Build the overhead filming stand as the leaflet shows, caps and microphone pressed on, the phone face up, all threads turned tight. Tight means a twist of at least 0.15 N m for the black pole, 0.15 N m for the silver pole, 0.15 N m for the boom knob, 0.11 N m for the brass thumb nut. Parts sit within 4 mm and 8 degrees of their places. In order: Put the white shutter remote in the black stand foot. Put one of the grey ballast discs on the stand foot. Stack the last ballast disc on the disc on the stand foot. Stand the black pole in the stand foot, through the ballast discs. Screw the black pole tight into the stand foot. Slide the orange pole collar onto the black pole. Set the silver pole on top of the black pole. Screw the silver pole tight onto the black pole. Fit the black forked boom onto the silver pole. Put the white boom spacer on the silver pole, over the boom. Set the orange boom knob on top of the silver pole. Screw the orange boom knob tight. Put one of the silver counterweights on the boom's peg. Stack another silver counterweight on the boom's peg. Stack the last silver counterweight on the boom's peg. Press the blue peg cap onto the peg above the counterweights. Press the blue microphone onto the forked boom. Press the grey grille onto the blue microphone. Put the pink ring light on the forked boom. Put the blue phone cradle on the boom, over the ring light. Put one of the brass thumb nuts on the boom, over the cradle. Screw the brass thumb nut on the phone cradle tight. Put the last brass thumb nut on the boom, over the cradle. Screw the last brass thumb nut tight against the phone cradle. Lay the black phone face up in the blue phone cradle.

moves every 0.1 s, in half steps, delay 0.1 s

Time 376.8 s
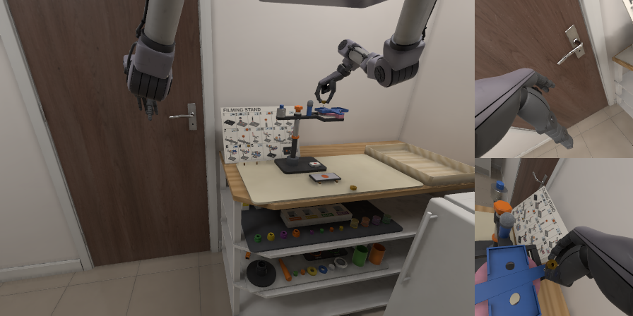C522 R610535526500600500418500557018t515530624i522563625m505563625r488543556l472540551e625497434 L412545492500600500518500402096t515512623i526395624m505394625r484394622l460398603e450503395

R500516500
hold
hold
hold
R500502500500538500500
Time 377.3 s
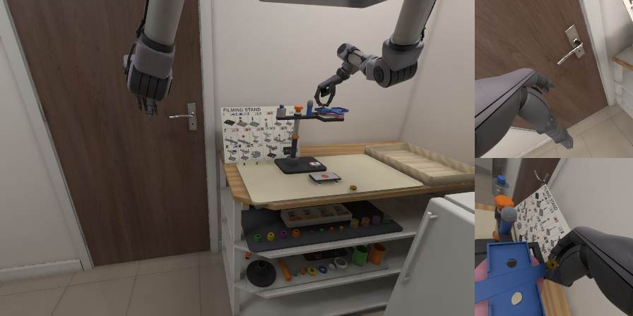C522 R610537526500600500418500557017t515530624i522563625m505562625r488543556l472540551e624497434 L412545492500600500518500402096t515512623i526395624m505394625r484394622l460398603e450503395

R500502500500576500500
R500502500500596500500
R500502500500604500500
R500502500502608499500
R500502500502608499500
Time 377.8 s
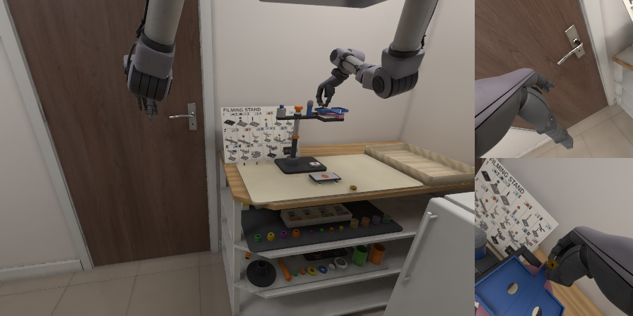C522 R610537526500600500467500594017t515530624i522563625m505562625r488543556l472540551e618505424 L412545492500600500518500402096t515512623i526395624m505394625r484394622l460398603e450503395

R500502500500606500500
R500502500499608498500
R500502500499608498500
R500502500499606498500
R500502500499608498500
